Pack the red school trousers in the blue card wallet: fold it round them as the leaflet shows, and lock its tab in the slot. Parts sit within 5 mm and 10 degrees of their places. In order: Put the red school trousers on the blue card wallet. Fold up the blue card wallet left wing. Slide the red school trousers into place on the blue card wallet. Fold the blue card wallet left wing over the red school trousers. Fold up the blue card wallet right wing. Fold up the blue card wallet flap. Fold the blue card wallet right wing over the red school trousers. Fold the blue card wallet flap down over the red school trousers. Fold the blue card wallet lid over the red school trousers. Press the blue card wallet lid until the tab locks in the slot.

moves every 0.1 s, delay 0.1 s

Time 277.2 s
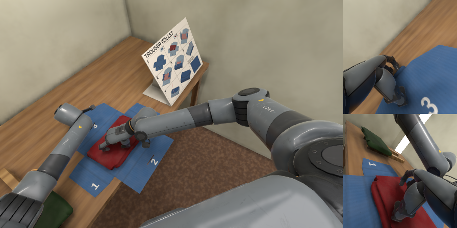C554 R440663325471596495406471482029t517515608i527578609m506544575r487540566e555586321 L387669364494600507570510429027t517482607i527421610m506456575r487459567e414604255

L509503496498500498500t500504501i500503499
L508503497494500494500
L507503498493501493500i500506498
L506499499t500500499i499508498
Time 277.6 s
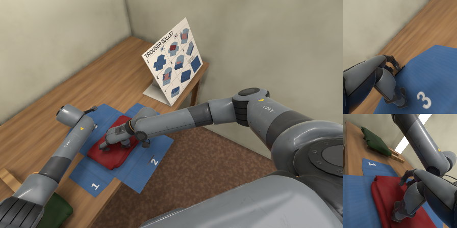C554 R440663325471596495406471482029t517515608i527578609m506544575r487540566e556586321 L389669362498600502571503429032t517486608i527417610m506456575r487459567e414604255

L503495499498500498500t500499500i499508499
L500487500
L500482500499500499500e492497497
L502481500498500499500i500498501
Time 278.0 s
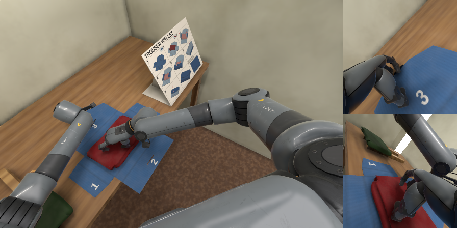C554 R440663325471596495406471482029t517516608i527578609m506544575r487540566e555586321 L390664361501600500571499429027t517485608i526426608m506456575r487459567e412604255

L502484500497500498500i500497501
L500491500
Li500498500
L499501500
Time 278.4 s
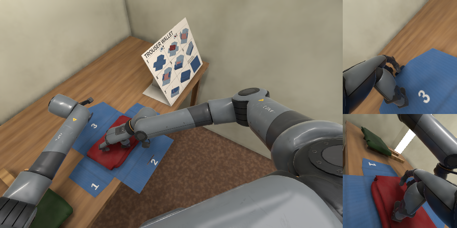C554 R440663325471596495406471482029t517516608i527578609m506544575r487540566e555586321 L391660361503600498570496429029t517485608i527424609m506456575r487459567e411603255

hold
R502506499 L500501498500502500500
R502498499t500495499 L499498484502509501500
R502487499 L498495468504517502500
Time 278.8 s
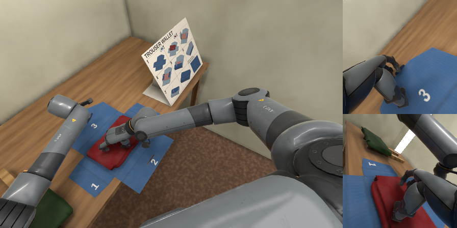C554 R440662325472596495406471482030t517514608i527578609m506544575r487540566e556586320 L391659358502600498566497425029t517485608i527423609m506456575r487459567e409604250

R501479502500502501500 L499493456506523502500
R500477507500505501500t500501499 L500491450506526503500e471495432
R499487521500512500500t500502499 L501492447506526503500
R498497537500520499500t500502499 L503495448505524502500
